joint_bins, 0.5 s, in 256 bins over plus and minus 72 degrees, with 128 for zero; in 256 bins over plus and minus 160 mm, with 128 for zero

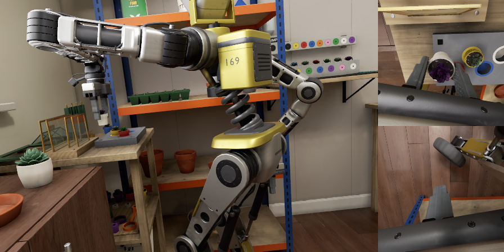R joints -58 10 5 99 -158 48 -150, -24 -271 528, -9 11 -99, 64 77 3, 0. L joints 110 54 -110 112 -81 82 -101, 411 231 949, 0 0 -100, 41 -91 0, 43. Torso joints 380. Base. Camera -428 761 1033, 62 -77 -17, -78 -61 -10

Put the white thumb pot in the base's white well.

128 128 128 128 128 128 128 1 120 91 133 97 133 125 133 94 127 128 128 128
